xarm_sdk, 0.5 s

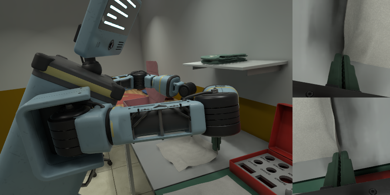R 576 -92 55, -1 1 -100, 100 -2 -1, 2. L 574 128 55, 0 0 -100, -100 0 0, 2. Base. Camera 134 -691 466, 25 94 -24, 95 -28 -10
right.set_servo_cartesian([576.4, -91.6, 54.7, -179.4, -0.8, 89.0])
right.set_gripper_position(16)
left.set_servo_cartesian([574.2, 128.1, 55.0, 180.0, 0.1, -89.9])
left.set_gripper_position(16)
base.move(0.0, 0.0, 0.0)

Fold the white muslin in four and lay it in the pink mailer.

right.set_servo_cartesian([548.0, -92.7, 78.0, -179.4, -0.7, 89.0])
right.set_gripper_position(0)
left.set_servo_cartesian([545.3, 127.4, 78.2, 179.9, 0.1, -90.0])
left.set_gripper_position(0)
base.move(0.0, -0.1, 0.0)
